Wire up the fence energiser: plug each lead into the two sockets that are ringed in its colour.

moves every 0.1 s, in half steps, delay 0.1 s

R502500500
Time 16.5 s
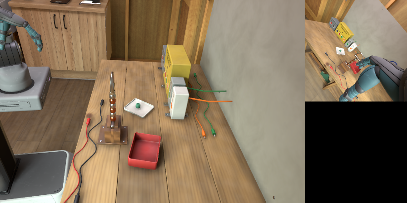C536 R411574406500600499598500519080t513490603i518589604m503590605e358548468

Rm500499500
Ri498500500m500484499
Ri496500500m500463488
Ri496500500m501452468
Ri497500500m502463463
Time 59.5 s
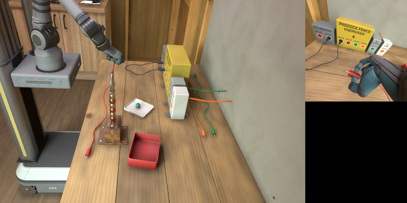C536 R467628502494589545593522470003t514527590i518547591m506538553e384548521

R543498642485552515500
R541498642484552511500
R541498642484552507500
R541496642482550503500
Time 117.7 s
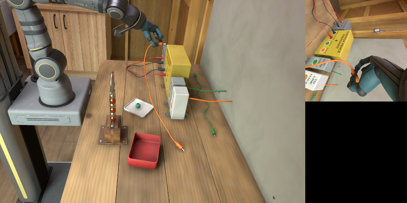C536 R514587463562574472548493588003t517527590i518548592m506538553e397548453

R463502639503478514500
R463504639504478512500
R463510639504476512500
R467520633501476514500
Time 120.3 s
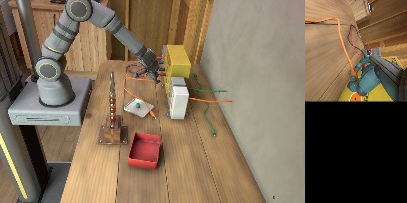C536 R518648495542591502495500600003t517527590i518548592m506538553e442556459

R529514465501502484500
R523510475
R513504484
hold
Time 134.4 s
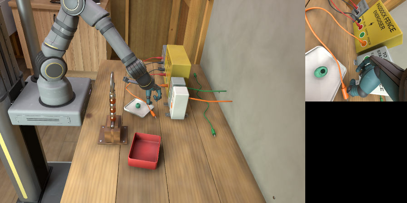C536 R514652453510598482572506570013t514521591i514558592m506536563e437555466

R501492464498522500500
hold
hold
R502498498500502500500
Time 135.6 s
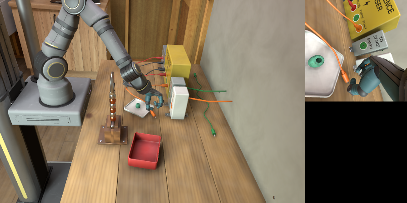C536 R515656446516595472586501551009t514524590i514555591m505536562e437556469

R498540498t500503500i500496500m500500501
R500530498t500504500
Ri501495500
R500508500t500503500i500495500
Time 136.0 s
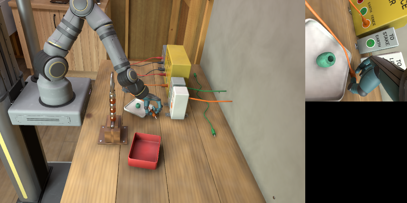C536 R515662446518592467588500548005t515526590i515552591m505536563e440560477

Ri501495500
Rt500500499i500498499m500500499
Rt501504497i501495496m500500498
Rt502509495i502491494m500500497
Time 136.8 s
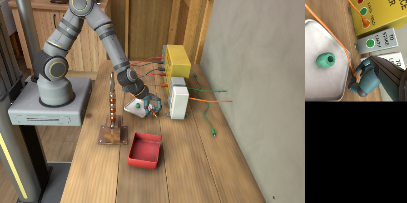C536 R515660446519592466588500548003t515527590i516549591m505536559e440560477

R506462504480452511500i501489494m500500497
R508474504473440513500
R508484504470436511500
R508490504468432509500m500500498
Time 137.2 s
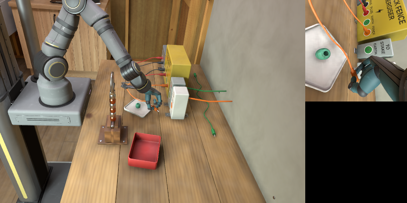C536 R516654447523589461573511568003t515527590i515549592m505536556e436556471

R506494504472432505500
R508492504478430501500
R508490504488430498500m500501499
R510488502504430496500e533514485
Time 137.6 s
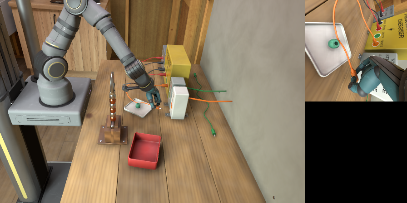C536 R518653447536584459543524587003t515527590i515549592m505536554e438557471

R512486502520434499500
R516486501536440503500
R520490499542450508500
R526498499538464507500
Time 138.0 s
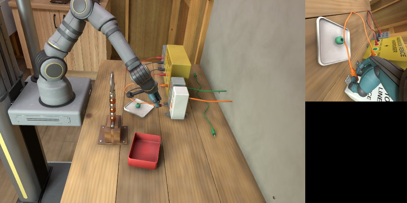C536 R520651449547586483509515599003t515527590i515549592m505537553e444560468

R528504499526478505500
R520506501514488503500
hold
hold
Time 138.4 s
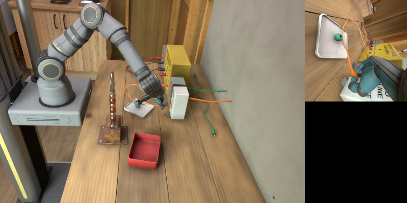C536 R524651449546589501496501600003t515527590i515549592m505537553e454566463

R500500500502500500500
hold
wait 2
R508494500
R516490501
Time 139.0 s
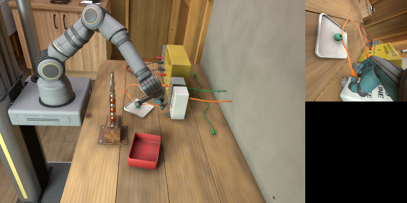C536 R524651449546589502495500600003t515527590i515549592m505537553e454567463

R520490501
R518494501
R516496501
R514498501
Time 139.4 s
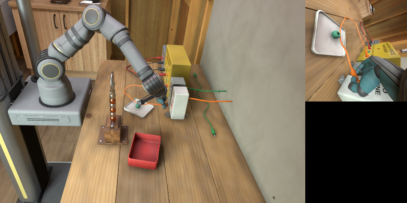C536 R526650449546589502495500600003t515527590i515549592m505537553e455568462

R512500500
hold
hold
R502498498
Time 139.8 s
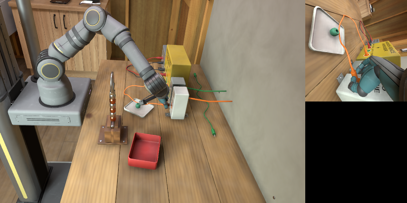C536 R528650450546589503495500600003t515527590i515549592m505537553e456569462

hold
hold
R506500498t501516491i503484490
R510500498t502519488i504482487
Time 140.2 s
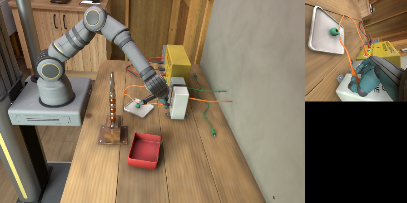C536 R528650450546589503495500600003t516527590i515549592m505537553e456569462

R514500497t502520488i504481487
R516500497
R518500497m500501499
R518502497
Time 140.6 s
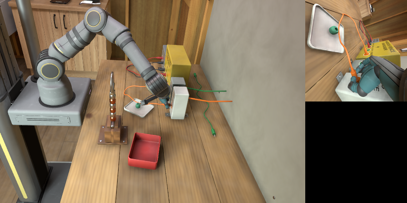C536 R529650450546589503495500600003t516527591i516549592m505537553e457569462

hold
R512500496
hold
R506500496
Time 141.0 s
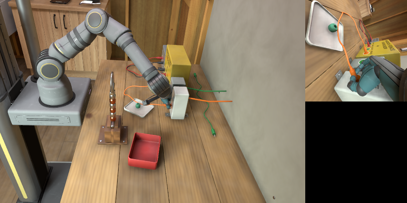C536 R531650450546589503495499600003t518528591i515549592m505538552e458570462

hold
hold
hold
R508502496t499521486i504479485
R512500496t500522485i505479484
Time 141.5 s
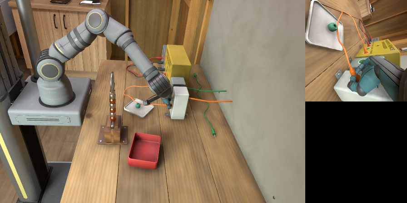C536 R531650450546589503495499600003t517528591i515549592m505538552e458571462

R518500495
R520500495t500522485
hold
R520502497
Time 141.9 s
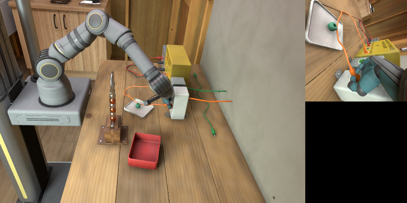C536 R532650450545589503495499600003t517528591i516550592m505538552e459571461

hold
hold
hold
R512502496t500519488i504481487
R504502498t499517490i503483489
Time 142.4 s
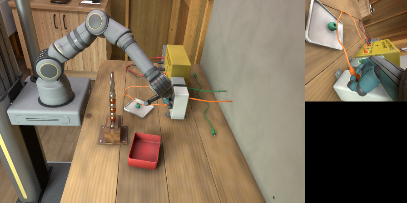C536 R532650450546589503494499600003t518528591i516550592m505538552e459572461

R498502498t499515491i503484490e496496510
R492502498t499511494i502488493
R492502498t500504498i501496498
Rt500499500i500501500
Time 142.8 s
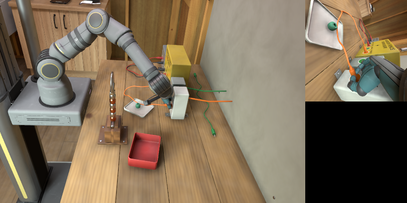C536 R532650450546589503495500600003t517528591i516550592m505538552e458571462

R494500498
Rt501497500i499502500
R498500500t501497500i500502500
Rt500495500i499505499m500499502
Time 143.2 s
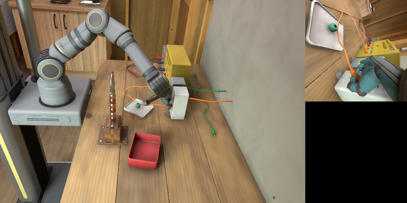C536 R531650449546589502495500600006t518526591i515551592m505538552e458571463

Rt498497500m500499505
Rt497498500m500498506
Rm500499506
Rt498500500m500500505
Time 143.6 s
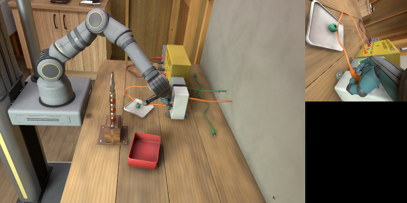C536 R531650450546589502495500600011t516523591i514556591m505536557e458570463

Rm500500504
hold
hold
R490482498t500498500i500502500
R480464499
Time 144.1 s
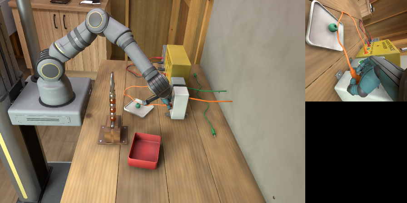C536 R531650450546589502495500600011t514523591i514556591m505536562e458570463

R464432505500504502500
R458404510500512504500
R480380503504530512500
R514368489507548518500e448462504
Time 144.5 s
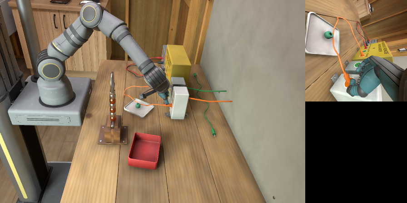C536 R527642450545589501497500600013t514521591i514558591m505536562e451564463

R553374470513562523500e488492502
R582390459515570523500
R604416446517572523500
R618446439519572521500
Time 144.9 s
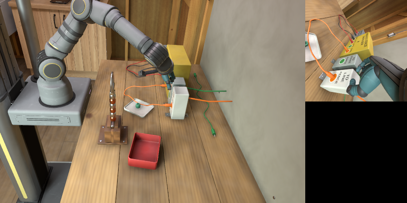C536 R531622447535594494527496596013t514521591i514558591m505536562e446560464

R625484433523572519500
R625518435525572515500
R612552438528574511500
R598580446528574509500
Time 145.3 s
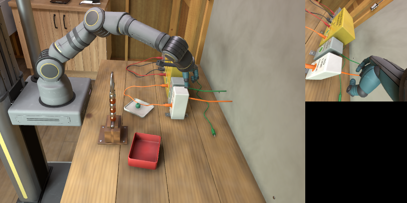C536 R549616437521598494562491578013t514521591i514558591m505536562e459571458

R582604453528574505500
R570622461530574503500e538570495
R557636464528572501500
R547638472526568499500
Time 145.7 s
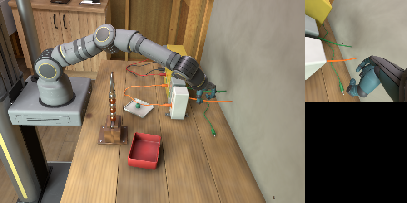C536 R563630429516599502588485545013t514521591i514558591m505536562e467583453

R533618477520556497500
R521590485516542497500
R510554490
R504528494504512498500
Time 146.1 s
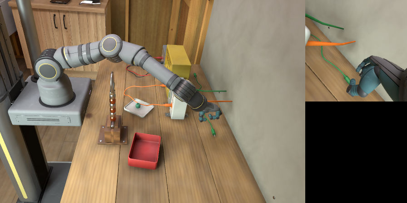C536 R570649425519598509597480512013t514521591i514558591m505536562e471592454

hold
hold
R500500500
hold
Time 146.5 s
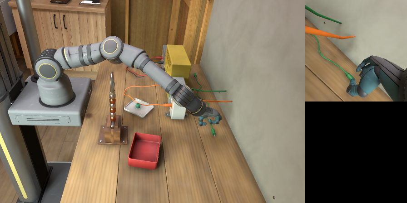C536 R570653424520597510598479507013t514521591i514558591m505536562e471593454

hold
R514512501502502500500
R528526499506506500500
R534546499
R530554499506506500500t500503500i500497500
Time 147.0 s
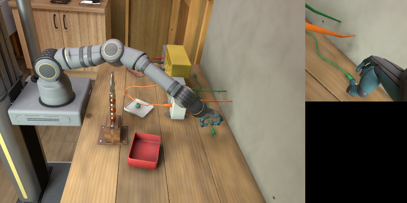C536 R573655424520597511598479505013t514521591i514558591m505536562e472595453

R518550501t500505500i500495500
R508536500
R502520500i500495500
Ri500495500
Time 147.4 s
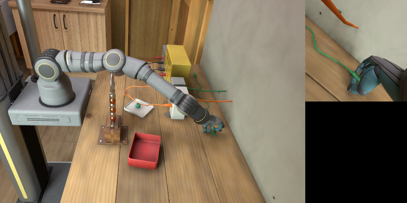C536 R576662425520597513598479503007t514525591i515554592m505536562e473603449

R500504498t500501500i500499500
Rt500502500i500501500
Rt500503500
hold
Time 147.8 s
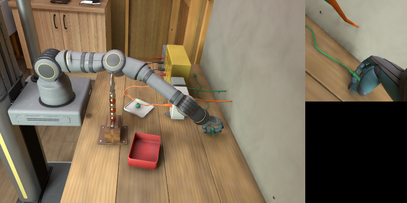C536 R576663424520597513598479503004t515527590i515552592m505536562e473604449

Rt500503500
R500502500500502500500t500499499i500498499
R500504500t500501499i501496498m500500499
Rt500503498i501493497m500500497
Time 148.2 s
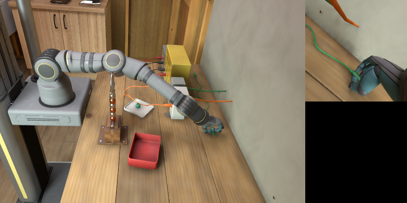C536 R576663424520597513598479502003t515529590i515553591m505536562e473604449

hold
Rt501505498m500500497
Rm500500497
hold
R500502498t501504499i501496499m500500497
R494502494492496498500
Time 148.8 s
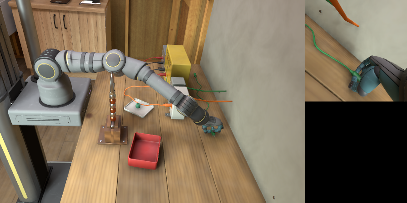C536 R576663424520597512598480502001t515529589i515551591m505536557e473604449

R488502488484494497500t501503499m500500497
R481502481474490497500i500496499
R475502475468488499500t500502499m500501498e497476528
R471502471462484499500e495474530
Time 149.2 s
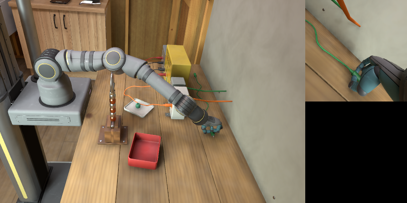C536 R575663423521598507598479506001t516529589i515551591m505536554e473602450

R467502467456484498500e493472536
R465502465452482498500i500497499
R463502465450480498500
R461502462448480498500
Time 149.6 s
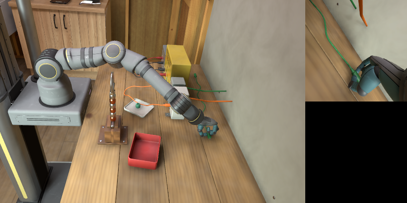C536 R570663418522597487596481518002t516529589i515551591m505537553e472597456

R461502462448480498500t499502500
R461502464450480498500i501496498m500500501
R463502465452482498500
R465502467454482498500
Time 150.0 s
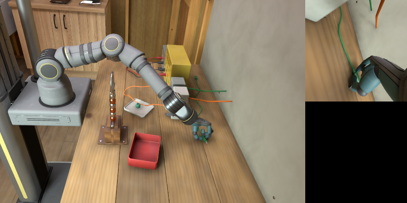C536 R564663412525590464593487533002t515529589i515552591m505537553e471592460

R469504469458484498500
R473502471462486499500
R477502477468488499500
hold
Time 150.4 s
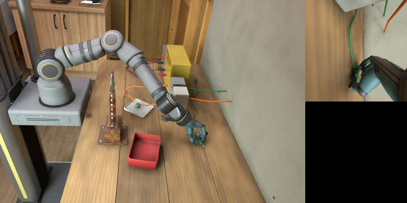C536 R559663407530579446590496544003t514529590i515551591m505537554e470591464

R492502490488496500500
R496502494
hold
hold
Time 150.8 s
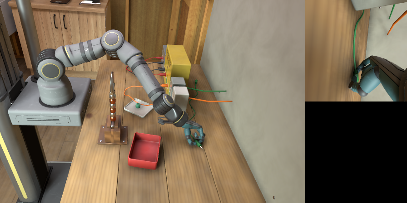C536 R557663405532574440588500547003t514529590i515551591m505537554e469592467

hold
R500480498t501505498i501494498
R498456496t502509496i502490496
R489418486498502500500i501491496m500500499
R477390473496504502500t501508497i501493497e472438503
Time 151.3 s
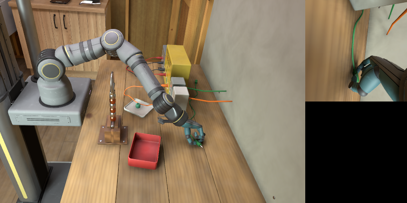C536 R557661405532573440588500547002t515529590i516551591m505537554e469590467

R466372459492506504500
R462366452492508506500
R458366448490510506500t501508496i501492496m500501499
R456366446490510506500
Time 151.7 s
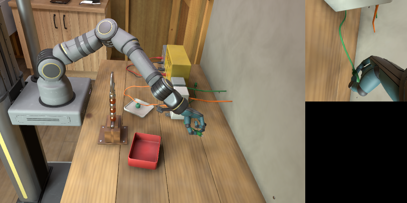C536 R553642400530572437589503545002t515529590i516550591m505537553e464580467

R456366446490510506500e468458501
R456366446490510506500e474468501
R456366446490510506500t501509496e480476497
R456366446492510506500e482478491
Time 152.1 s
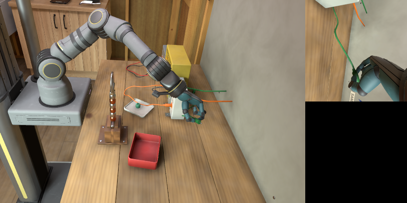C536 R545621391524569432591508540002t515529590i515550591m505538552e458572467

R456368440492510504500t501509495e487480481
R455372434492510502500i502491496e489482474
R455378426490510500500t501510495e491484464
R455384418490510496500i502491495e494486456
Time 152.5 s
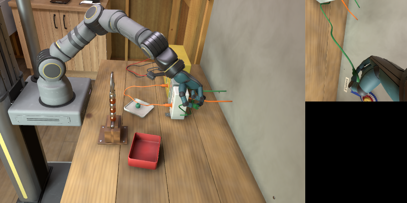C536 R538600382519566428593511535002t515529590i515550591m505538552e456569465

R456392406490510492500
R454404396490512488500i501490495
R454420384491512482500t501511495
R457436374491512476500
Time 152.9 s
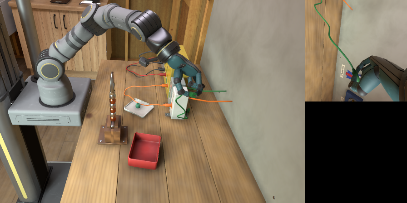C536 R531582368517562423595510529002t515529590i516550591m505538552e455566456

R461456364491512470500t501511494e495502422
R463476358489510466500e495510418
R467496357489510462500e495516418
R471510359490510460500e493522414
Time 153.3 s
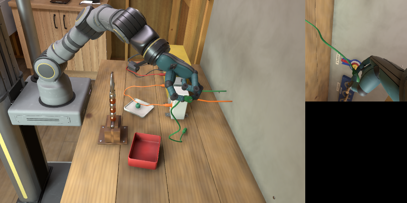C536 R524573348520556419597497522002t515529590i515550591m505538552e453566444

R477516379491508464500e495524424
R482516405493506472500
R490512444
R495506474496502492500
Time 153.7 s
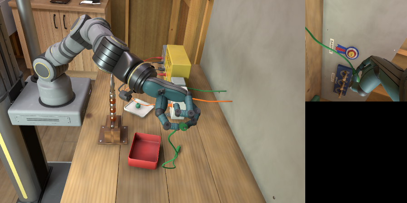C536 R520575327526547416596479518002t515529590i515550591m505538552e452570432

hold
hold
hold
hold
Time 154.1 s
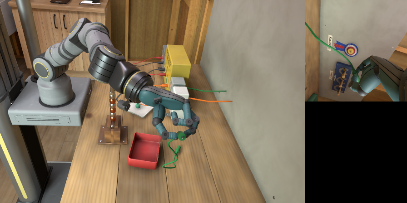C536 R519576324527544415595476518002t515529590i515550591m505538552e452571429

R503502520502494500500
R504504544506488502500
R509508582510478506500
R514512615512468508500
